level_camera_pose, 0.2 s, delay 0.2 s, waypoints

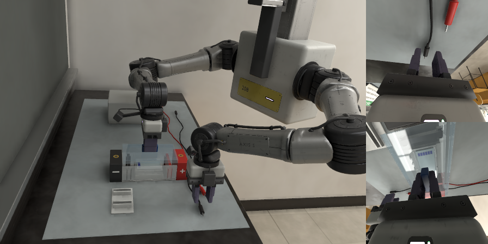R -59 471 868, 0 100 1, -19 -1 98, 13. L 105 528 712, 2 100 -9, 99 0 16, 28. Base. Camera 573, 4 40 92, 100 -10 0
R485618467500600501481499598013 L526632428502600491599500516028 B500500500

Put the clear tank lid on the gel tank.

R485620466493599508481491598000
